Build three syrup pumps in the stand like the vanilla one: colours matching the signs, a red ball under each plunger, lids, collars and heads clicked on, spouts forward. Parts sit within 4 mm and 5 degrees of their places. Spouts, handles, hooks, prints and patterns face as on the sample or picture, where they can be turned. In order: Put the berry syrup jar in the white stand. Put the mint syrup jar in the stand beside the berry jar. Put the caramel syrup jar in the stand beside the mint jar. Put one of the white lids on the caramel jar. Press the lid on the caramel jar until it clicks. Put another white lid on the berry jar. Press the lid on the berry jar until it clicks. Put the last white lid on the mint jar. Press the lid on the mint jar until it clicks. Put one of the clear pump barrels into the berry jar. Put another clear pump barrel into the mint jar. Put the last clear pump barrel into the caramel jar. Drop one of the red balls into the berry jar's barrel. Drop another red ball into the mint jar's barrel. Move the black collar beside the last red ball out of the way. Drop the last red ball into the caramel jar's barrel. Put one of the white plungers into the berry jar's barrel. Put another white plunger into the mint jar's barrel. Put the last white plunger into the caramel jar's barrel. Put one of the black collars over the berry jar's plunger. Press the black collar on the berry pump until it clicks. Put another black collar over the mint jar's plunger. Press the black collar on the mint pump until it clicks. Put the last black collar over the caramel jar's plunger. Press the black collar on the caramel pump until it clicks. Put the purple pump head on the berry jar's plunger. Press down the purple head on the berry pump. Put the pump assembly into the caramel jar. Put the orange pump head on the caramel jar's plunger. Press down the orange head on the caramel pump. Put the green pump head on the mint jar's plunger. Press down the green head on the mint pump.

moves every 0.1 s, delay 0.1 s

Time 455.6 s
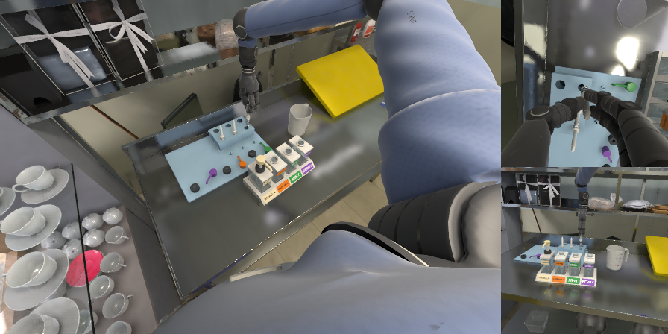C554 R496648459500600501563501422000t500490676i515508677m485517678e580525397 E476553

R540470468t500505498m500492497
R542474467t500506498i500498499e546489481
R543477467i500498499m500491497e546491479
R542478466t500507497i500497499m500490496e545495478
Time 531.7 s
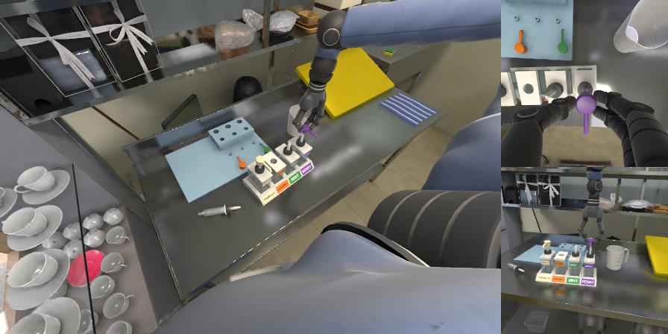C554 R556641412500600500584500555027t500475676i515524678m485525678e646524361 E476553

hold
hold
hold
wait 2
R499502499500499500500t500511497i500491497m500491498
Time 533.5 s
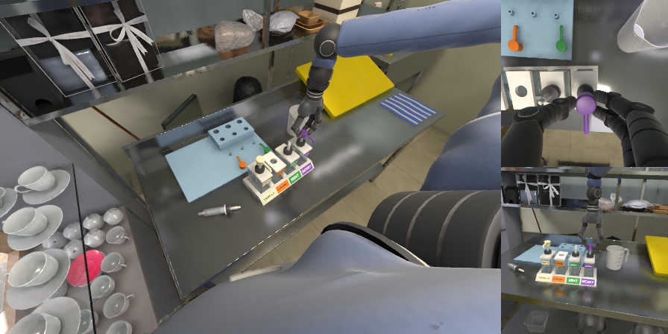C554 R556648413500600500583500556026t500476676i515523677m485525678e645525363 E476553

R500500498t500507498i500495499m500495499
R500499498t500499500i500499500m500499500
R499498498t500498500i500501500m500501500
R499497498t500498500i500503500m500503500
R499494498t500497500i500504500m500504500
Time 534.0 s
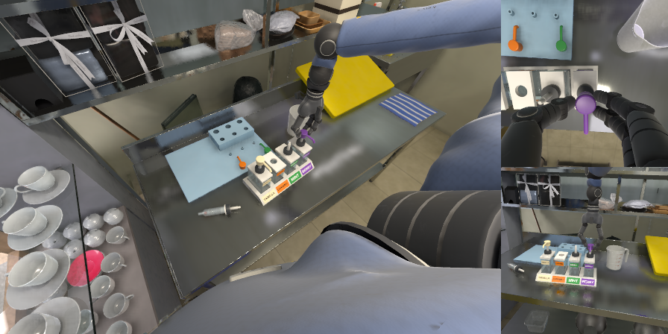C554 R556647413500600500583500556030t500473677i515525678m485526678e645525363 E476553

R500489498t500497500i500504500m500504500
R501482499t500496500
R502478499i500502500
R501481499
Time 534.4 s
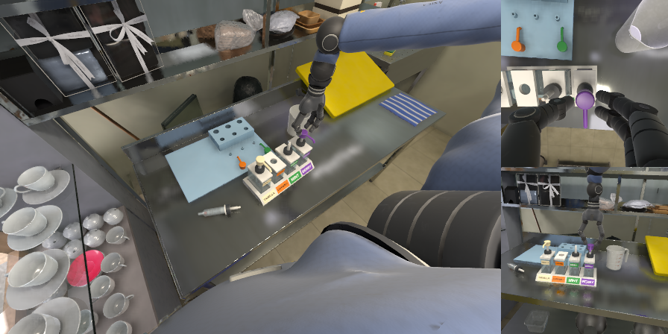C554 R556643413500600500583500556037t500470677i515529678m485530678e646525361 E476553

R501488499i500501500
R500494499
Ri500501500
hold
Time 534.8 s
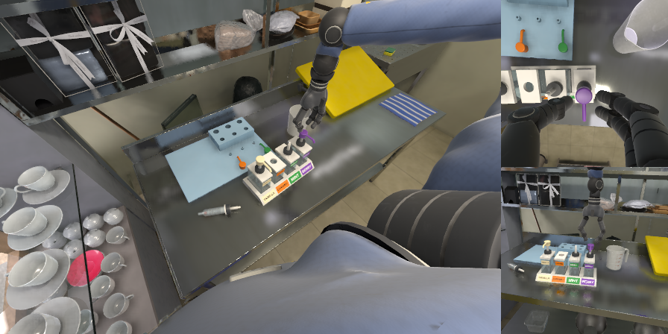C554 R557639413500600500583500556039t500469677i515530678m485530678e647524360 E476553

hold
Rt500505500i500495500m500495500
R499499498
R499500499t500505500e500499500
Rt500505500i500495500m500495500
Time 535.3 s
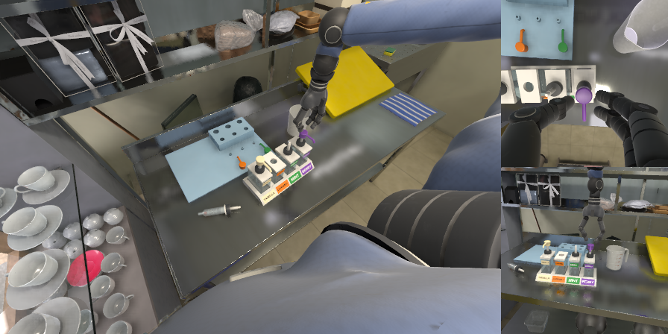C554 R557639413500600500583500556033t500472677i515527678m485527678e647524360 E476553

R499500499t500505500i500496500m500495500
R499500498t500505500i500496500m500495500
R499500498t500505500i500496500m500495500
R500500498t500505500i500496500m500495500
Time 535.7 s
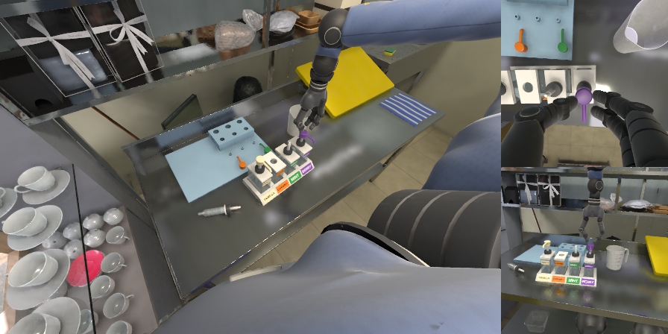C554 R557640413500600500583500556022t500478677i515522678m485522678e646523361 E476553

Rt500505500i500496500m500495500
R499500499t500505500i500496500m500495500
R499500499t500505500i500496500m500495500
R499500498t500505500i500496500m500495500
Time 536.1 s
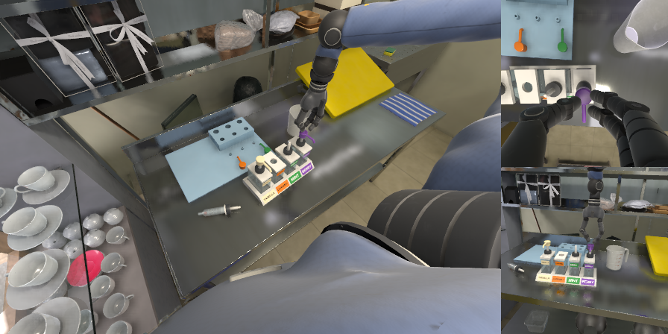C554 R557640413500600500583500556011t500484677i515518678m485516678e646524361 E476553

R499500498t500505500i500495500m500495500
Rt500505500i500495500m500495500
R500500499i500495500m500495500
Ri500495500
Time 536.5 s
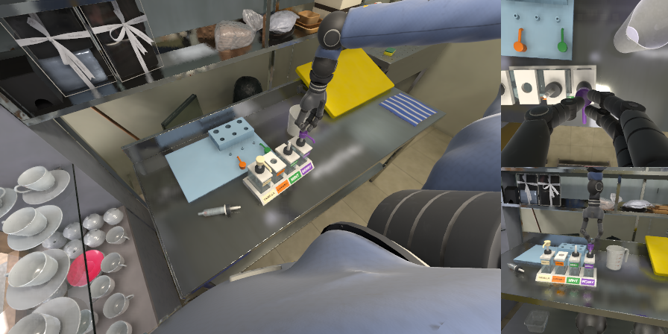C554 R557641413500600500583500556000t500490677i515513678m485510678e646524361 E476553

R499500498t500501500i500495500
R499500498t500506497i500496498m500496498
R499501498t500513494i500492496m500490496
R500503499t500519490i500488493m500485493
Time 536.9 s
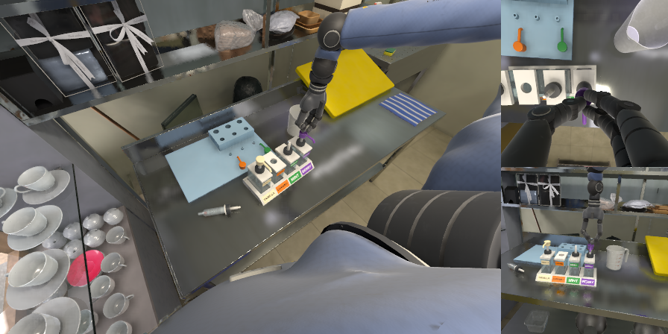C554 R557642413500600500583500556000t500492676i515507678m485507678e646524361 E476553

R500506499t500515492i500490495m500488494
R499508499t500508496i500495498m500493497
R499510498
R500513498t500515492i500489495m500487494
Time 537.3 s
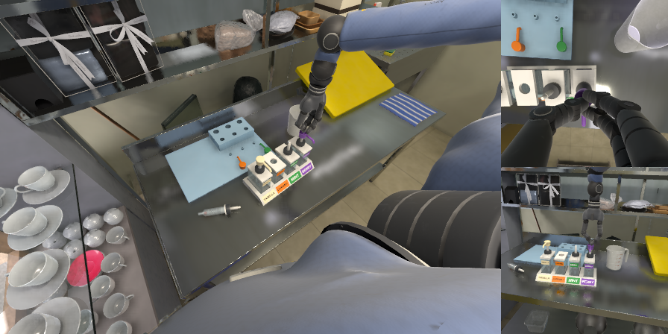C554 R557643413500600500583500556000t500496674i515506676m485505677e646525362 E476553

R500515499t500519490i500486494m500484493
R500516499
R501516499500500500500i500486494
hold
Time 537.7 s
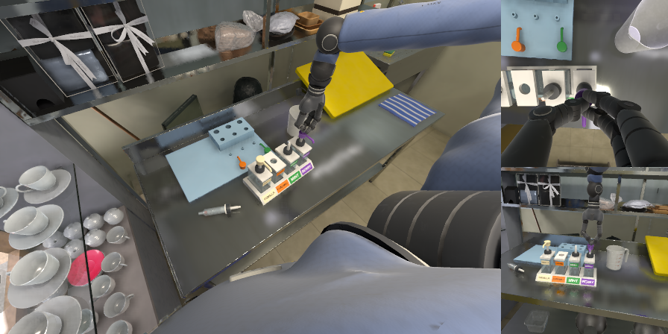C554 R557644414500600500583500556000t500497674i515506676m485505676e646525363 E476553

hold
hold
R500509498t500513492i500490495m500488495
R500500498t500494499i500507500m500506500e503498497
R500484498t500473503i500520502m500520502
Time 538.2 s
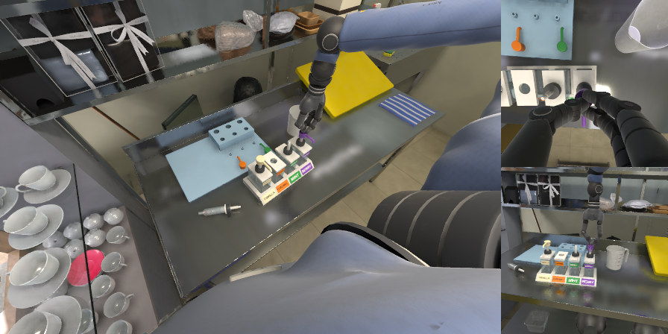C554 R557643414500600500582500557000t500496673i515505676m485505676e646525363 E476553

R498466497500502500500t500467503i500529502m500527502
R493459494500507501500t500471503i500526502m500528502
R487465492500513502500i500516501
R481476492500517503500
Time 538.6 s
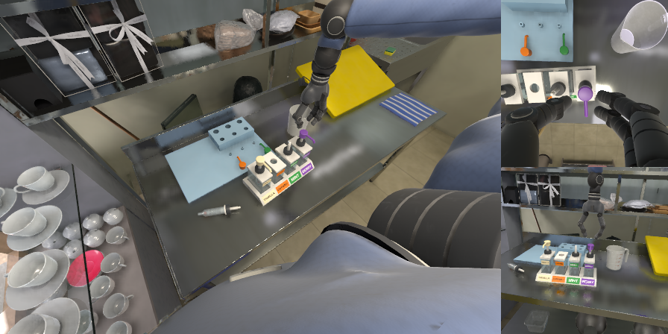C554 R555632412499600500586501551046t500464677i515533678m485532678e647522359 E476553

R477485494499519504500e495495503
R476492494498519504500e495496504
R477495493498519504500e497499503
R479496492499519504500e498501502
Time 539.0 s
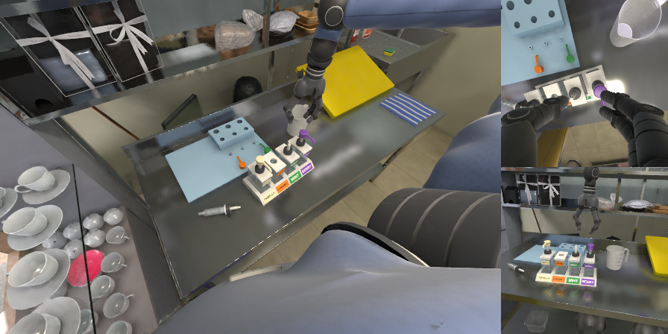C554 R546626410494600500596506526054t500461677i515537678m485538678e646519360 E476553

R480497492498520504500
R479498492498520504500
R480499493498519504500
R480499494497519504500
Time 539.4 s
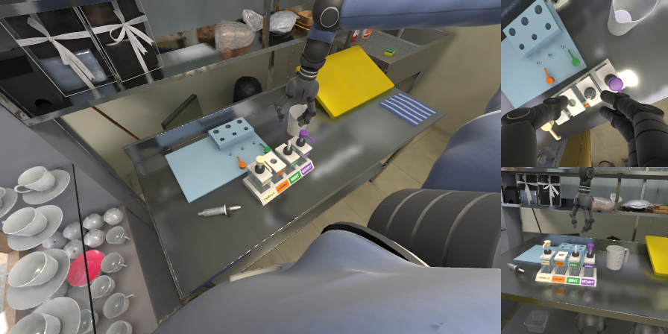C554 R538626407489599500599511497054t500461677i515537678m485538678e644519362 E476553

R480499494497519504500
R480500493497519504500
R479500492497519504500
R480499492496519504500e497502503
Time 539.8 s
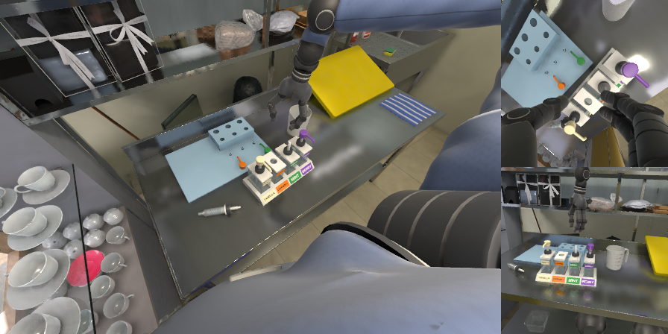C554 R530626405483599499594516470054t500461677i515537678m485538678e642520364 E476553

R480499493496519504500e497502503
R480499493496519504500e499502502
R480500493496519505500
R480500493495518504500
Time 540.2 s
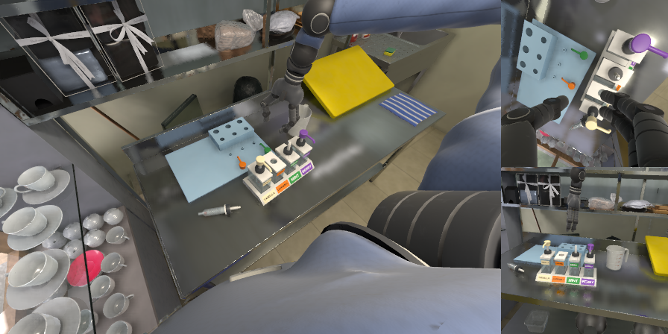C554 R521626403478598499581517444054t500461677i515537678m485538678e640520366 E476553

R480499493495518504500
R479499493495519504500
R479500493495519504500
R480499493495518504500
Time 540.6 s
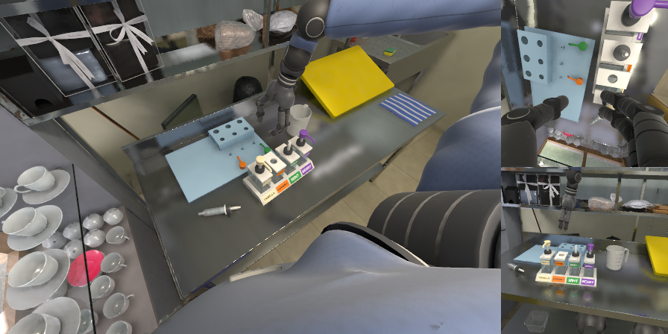C554 R513627400473596499562516423054t500461677i515537678m485538678e638521368 E476553

R480499493494518504500e498503503
R480499493494518504500e498502503
R480499493494518504500e496505504
R480500493493518504500e497506504
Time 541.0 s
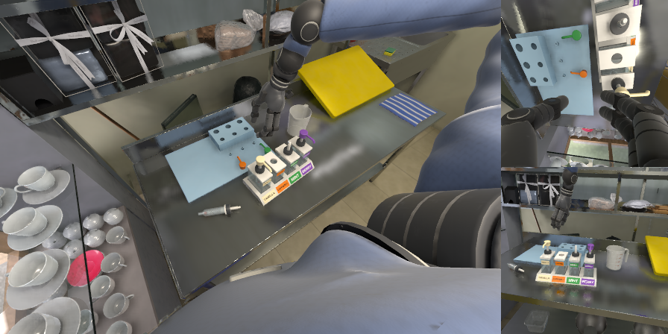C554 R505627398468595498539512409054t500461677i515537678m485538678e635521370 E476553

R480500493493518504500
R480499493493518504500
R480499492493518504500
R480500492492518504500
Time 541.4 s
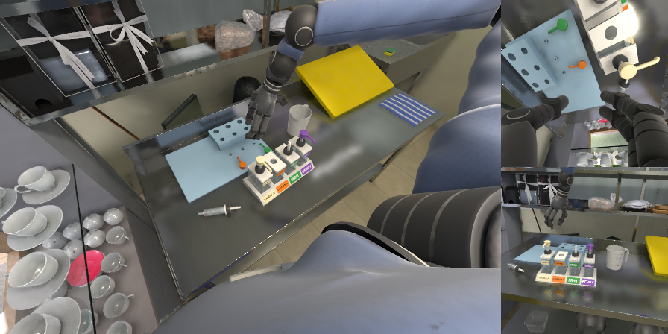C554 R496627395462593498513503401054t500461677i515537678m485538678e632523373 E476553

R480500492492518504500
R480500492492517504500e496505504
R481501491492517504500e497504503
R481501490492517504500
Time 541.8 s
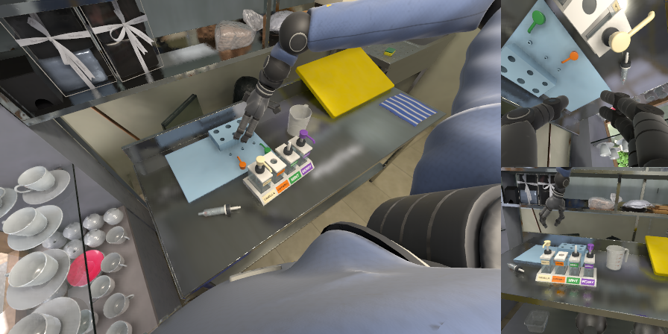C554 R488628393457590498487491401054t500461677i515537678m485538678e629525375 E476553

R481502489491518504500
R482502489491517504500
R483503488491517504500
R484504486490517503500
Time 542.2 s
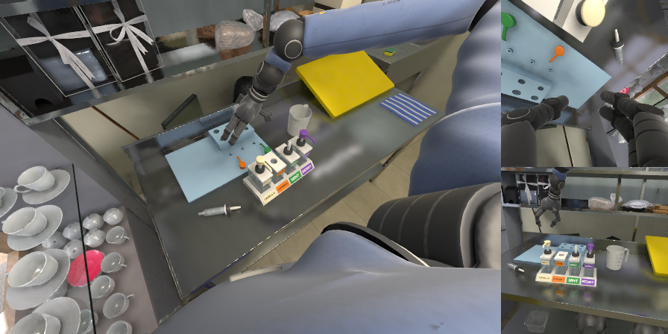C554 R481629389452588498464478409054t500461677i515537678m485538678e627527378 E476553

R485505485490517503500
R486505485490516504500e501509501
R488507483490516504500
R489507483490516504500
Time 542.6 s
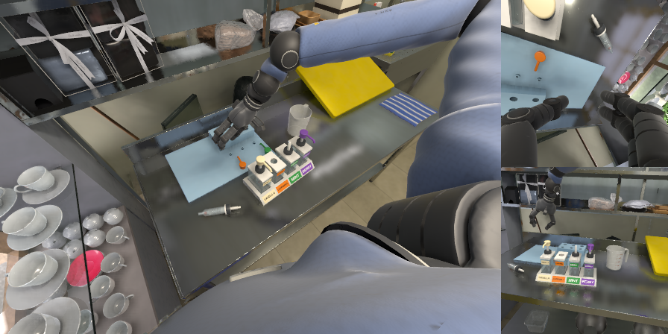C554 R475632383448585497445464425054t500461677i515537678m485538678e624530380 E476553

R490507482489516504500
R492508482489516504500
R494509481489516504500
R496510480489516503500
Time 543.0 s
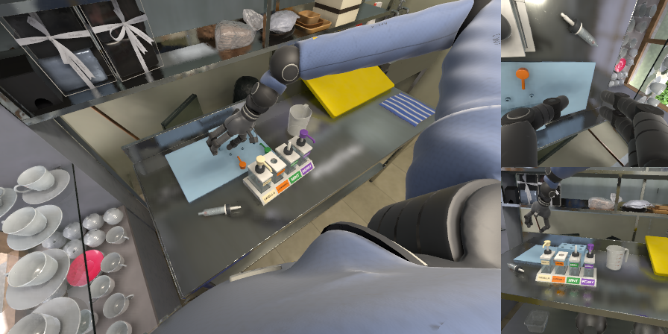C554 R471635376443582497431450447054t500461677i515537678m485538678e624535381 E476553

R497509481489515503500e509513496
R499509480488515504500e509513494
R500510481488515504500
R502510481488515503500
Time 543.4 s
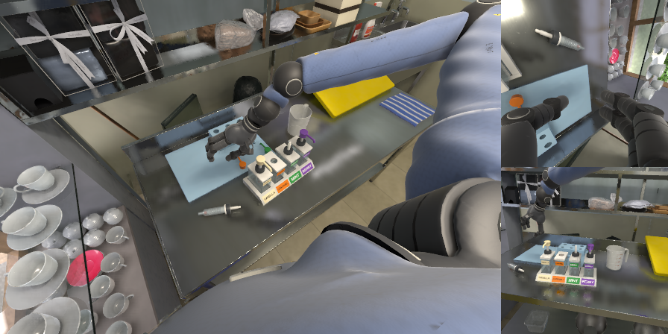C554 R470640369439579497424440473054t500461677i515537678m485538678e626540380 E476553

R502510481488515503500
R502510481487515504500
R503511480487514504500
R503510481487514503500
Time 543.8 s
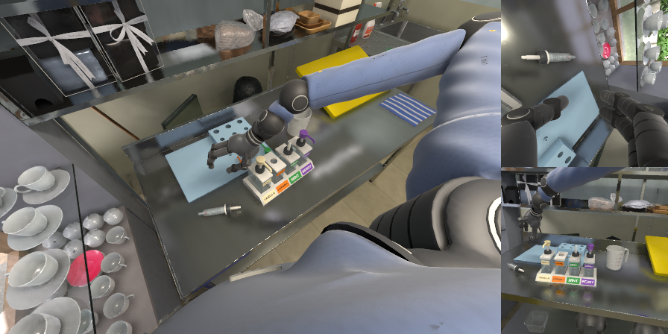C554 R471644361435576496424435501054t500461677i515537678m485538678e630546378 E476553

R502510481487514503500e512512492
R502511482487514503500
R502511482487514504500
R503513483486514504500
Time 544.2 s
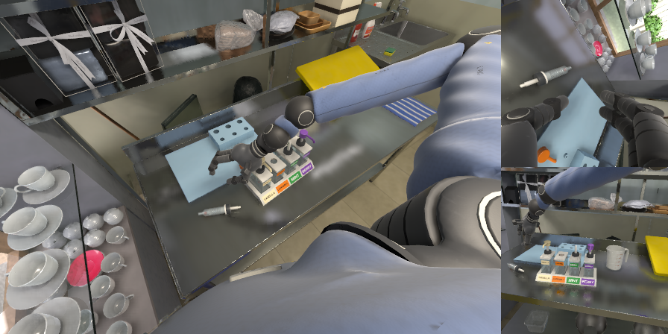C554 R472649354431572496430435529054t500461677i515537678m485538678e633552376 E476553

R503513483486513503500
R503514484486513503500
R502514485486513503500
R502516486486513504500
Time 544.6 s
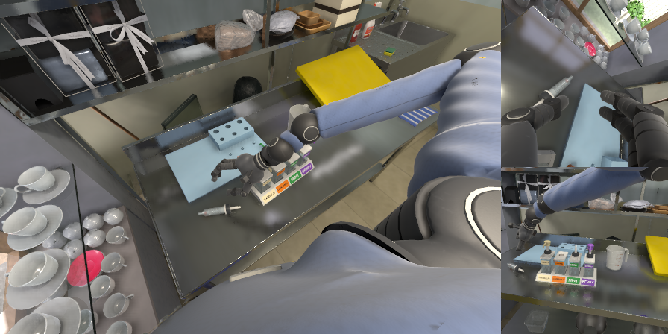C554 R474655348427568496441441555054t500461677i515537678m485538678e637559372 E476553

R501516487486513504500
R502518488485513503500e507513492
R502519490485512503500
R501520492485512503500
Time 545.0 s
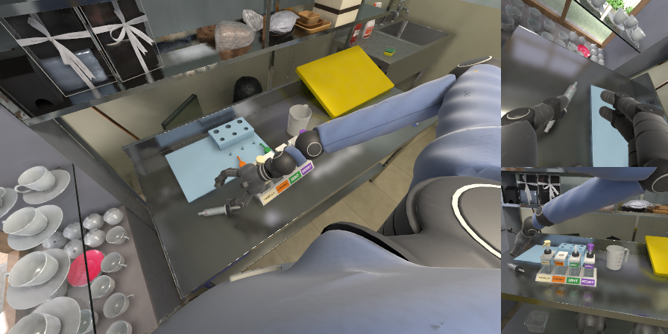C554 R474663343424564496456453576054t500461677i515537678m485538678e639566370 E476553

R501522494485512503500
R501524495485512504500
R501526497485512504500
R500530498485511503500e498517498
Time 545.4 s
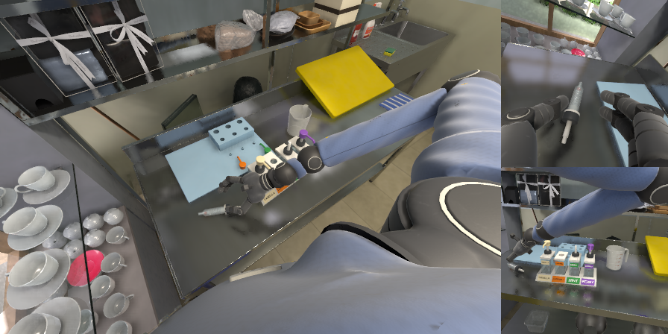C554 R475672341420560496472470591054t500461677i515537678m485538678e640573368 E476553

R500531499487509502500e495516500
R500526499492506502500e496514499
R500516499497503501500
R500507498
